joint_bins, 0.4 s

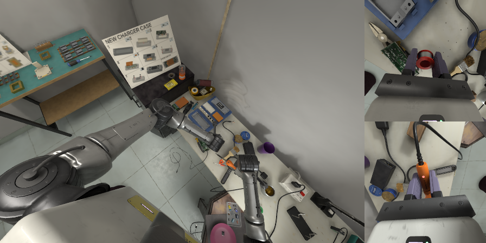R joints 7 23 -29 107 8 -115 -52, 380 -257 133, -6 -34 -94, -98 17 0, 20. L joints 57 5 -107 76 34 -67 -69, 484 -38 81, 41 4 -91, 28 -96 8, 35. Torso joints 493. Base. Head 32 68. Camera 208 30 867, 32 20 -93, 53 -85 0

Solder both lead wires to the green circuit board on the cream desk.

130 122 123 122 124 130 131 1 129 128 105 147 72 116 142 0 128 128 128 128 128 128
